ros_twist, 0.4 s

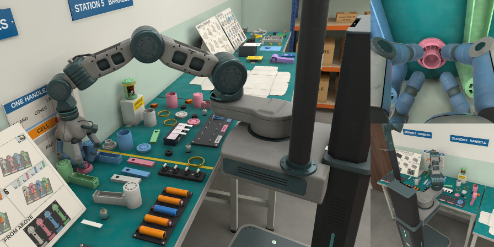R 607 327 43, 0 -1 -100, 64 77 -1, 40, tips 0 -29 157, 29 0 157, 0 30 157, -29 0 158. Base. Camera -200 849 592, 51 -73 -45, -84 -54 -8

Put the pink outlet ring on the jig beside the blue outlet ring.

twist: {linear: {x: -0.003, y: -0.001, z: -0.024}, angular: {x: 0.00, y: 0.00, z: 0.00}}
gripper: {position: 0.024}
thumb: {thumb_x: 0.000, thumb_y: 0.025, thumb_z: 0.002}
index: {index_x: -0.015, index_y: 0.000, index_z: -0.001}
middle: {middle_x: 0.000, middle_y: -0.025, middle_z: 0.000}
ring: {ring_x: 0.014, ring_y: 0.000, ring_z: 0.002}
cmd_vel: {linear: {x: 0.000, y: 0.000}, angular: {z: 0.000}}
